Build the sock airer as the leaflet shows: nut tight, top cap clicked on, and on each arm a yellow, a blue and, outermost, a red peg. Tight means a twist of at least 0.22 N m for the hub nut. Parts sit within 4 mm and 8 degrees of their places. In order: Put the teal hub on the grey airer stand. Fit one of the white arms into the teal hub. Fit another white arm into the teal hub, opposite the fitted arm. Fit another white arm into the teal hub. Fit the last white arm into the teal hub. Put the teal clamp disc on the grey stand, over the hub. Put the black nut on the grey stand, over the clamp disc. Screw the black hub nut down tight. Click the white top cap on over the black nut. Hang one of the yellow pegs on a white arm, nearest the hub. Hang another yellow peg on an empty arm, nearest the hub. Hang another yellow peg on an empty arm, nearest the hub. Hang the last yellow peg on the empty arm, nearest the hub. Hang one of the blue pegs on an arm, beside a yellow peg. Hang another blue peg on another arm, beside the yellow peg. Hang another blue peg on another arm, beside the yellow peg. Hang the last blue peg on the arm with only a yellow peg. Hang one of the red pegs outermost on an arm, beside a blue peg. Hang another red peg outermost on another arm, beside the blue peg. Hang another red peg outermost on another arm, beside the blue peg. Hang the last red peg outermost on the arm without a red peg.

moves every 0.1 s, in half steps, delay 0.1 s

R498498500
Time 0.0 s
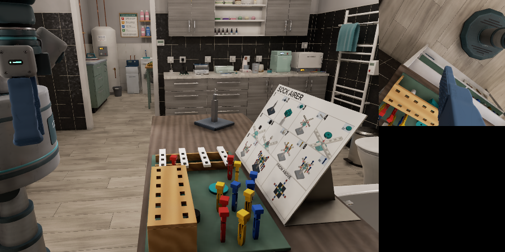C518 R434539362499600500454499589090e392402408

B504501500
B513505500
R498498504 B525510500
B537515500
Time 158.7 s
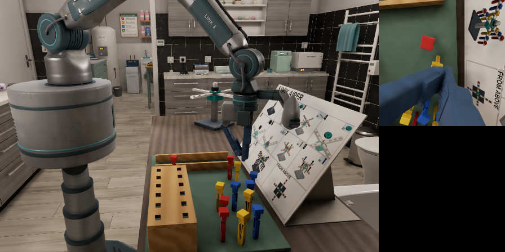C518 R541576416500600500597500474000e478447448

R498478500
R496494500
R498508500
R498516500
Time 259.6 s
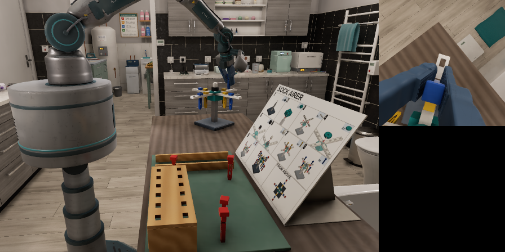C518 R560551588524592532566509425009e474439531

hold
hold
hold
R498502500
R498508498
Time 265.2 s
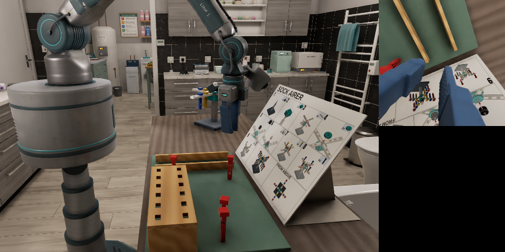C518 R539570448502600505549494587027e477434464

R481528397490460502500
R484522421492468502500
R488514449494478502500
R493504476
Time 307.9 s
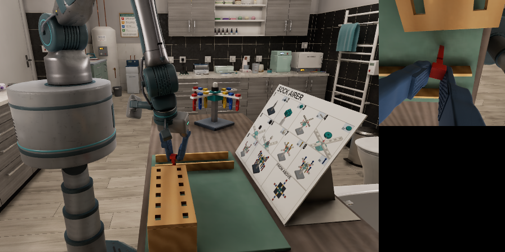C518 R491581432507596528403499524018e459431437

R498456502
R498472500
hold
R498498500
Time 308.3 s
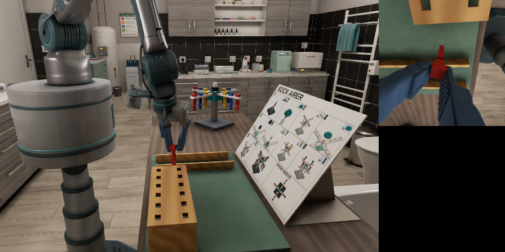C518 R491575432507596528403499524018e457427439

hold
R498496506
R505490520500502500500
R514482539500506500500
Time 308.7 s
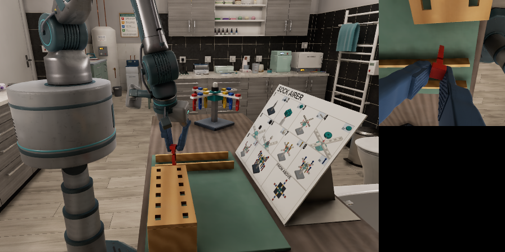C518 R492575433507596529403499525018e457426440

R527472567500508500500
R536464588500510498500
R543458602500510500500
R545456606502512500500
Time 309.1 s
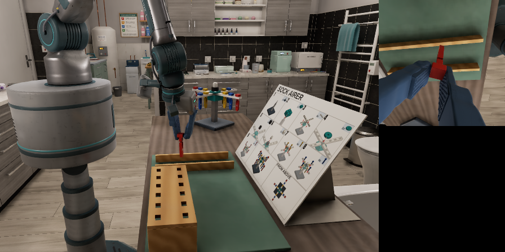C518 R499568450508596527405499532018e459420453

R545456608502512500500
R545456610502512498500
R545454610502510498500
R547454608502512500500
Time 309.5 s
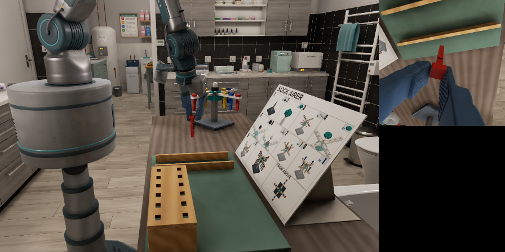C518 R509560473510596526408499540018e460413470

R547454608502512500500
R547454608502512500500
R547454610502512498500
R545456610502512500500
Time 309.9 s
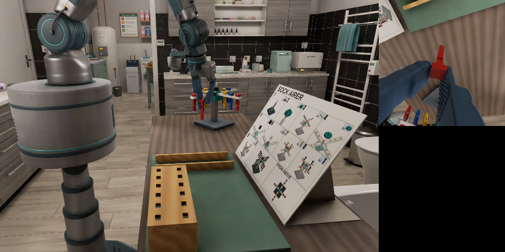C518 R519551495512596524412499548018e458409484

R547456608502512500500
R547454608504510500500
R547456610504510498500
R545460610502512498500
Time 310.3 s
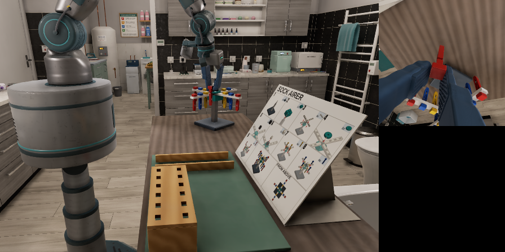C518 R529542517514596524416498555018e457409496

R545464612502512500500
R547468612502512500500
R549472612502512498500
R549478612502512498500
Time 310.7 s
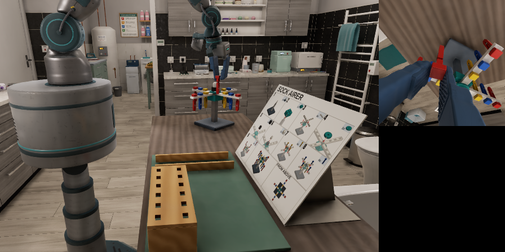C518 R539536541516596522422498563018e459412508

R549482614502512498500
R549488614502512498500
R549492614502512498500
R549494612502512498500
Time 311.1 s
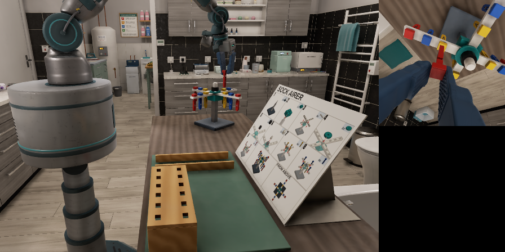C518 R550534564518596521428498569018e464420520

R549498612502512498500
R549500612502512498500
R547508604502512498500
R540516590502510498500
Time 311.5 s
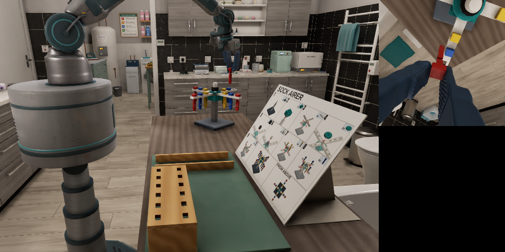C518 R560535588520596519435499576018e470434532

R527526561502506496500
R515530529502504496500
R504518508
hold
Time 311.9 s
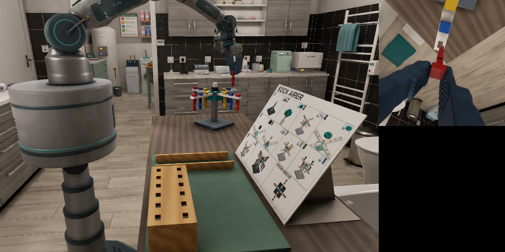C518 R564541597522596519437499578018e473444538

hold
hold
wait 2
R500498496
R500498494
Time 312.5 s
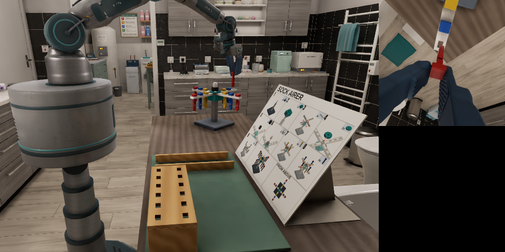C518 R564540596522596519437499578018e473444538

hold
hold
hold
R498506498500500502500
R500518498498502502500
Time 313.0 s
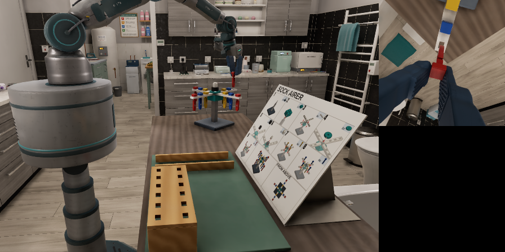C518 R565541596522596519437499578018e474444538

R502526498
R498530498
R496540500
R494554500
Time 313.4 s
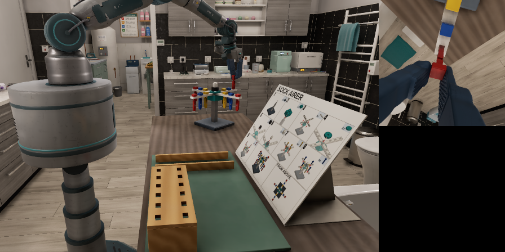C518 R565547596521596518438499578018e475448539

R496552500
R496536498
R496516498
hold
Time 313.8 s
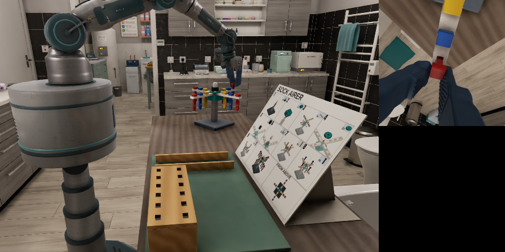C518 R565557596521596518438499578018e477453540

R498498498
R498498498
R498498498500500500514
R498496498502500500508
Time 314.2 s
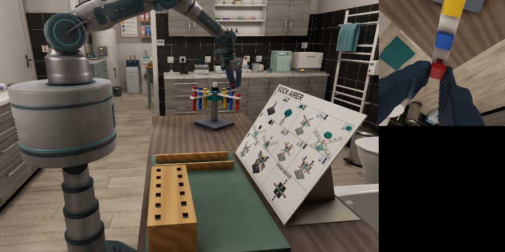C518 R565557596521596518438499578018e477453540

hold
R498496496500500500500
hold
hold
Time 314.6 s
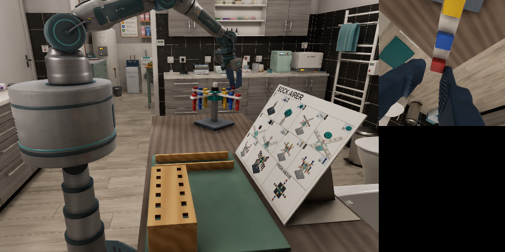C518 R565557596521596518438499578026e477453540

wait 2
R498494498
R498482500
R496466500
R492450494
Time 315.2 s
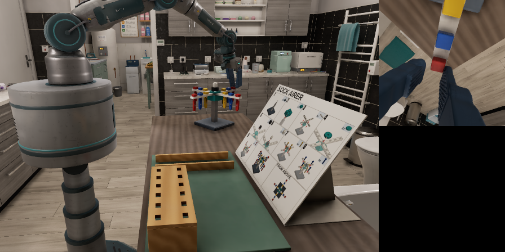C518 R565555597521596518438499578026e476451540

R485440483
R472434461
R457434442
R451440432
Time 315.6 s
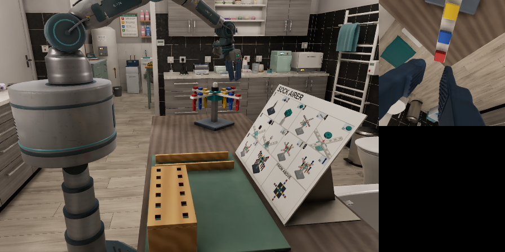C518 R561543591522596518438499578026e471437534

R453450434
R464466448
R474478465
R487490485
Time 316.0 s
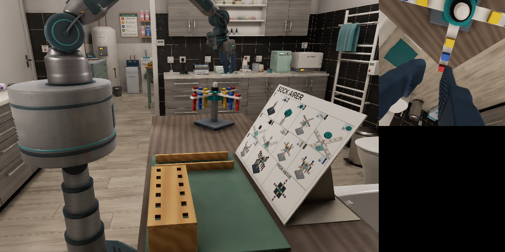C518 R552534579522596519438499578026e464424528

hold
R498498498
hold
hold
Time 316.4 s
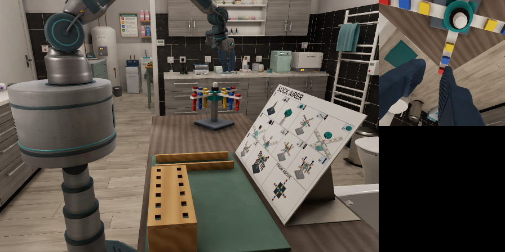C518 R552533578521596518438499578026e464424527

hold
hold
hold
hold
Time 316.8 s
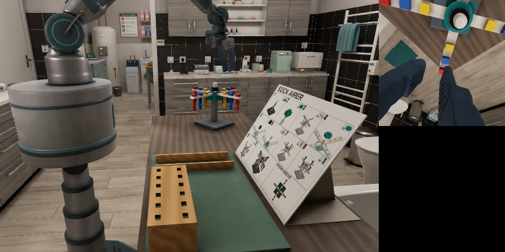C518 R552533578521596518438499578026e464424527

hold
hold
hold
hold
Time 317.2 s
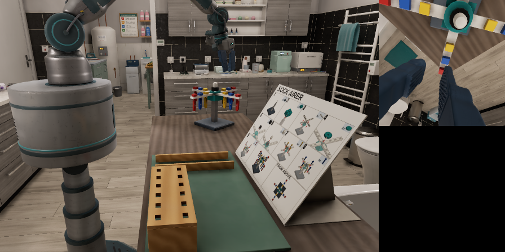C518 R552533578521596518438499578026e464424527

done
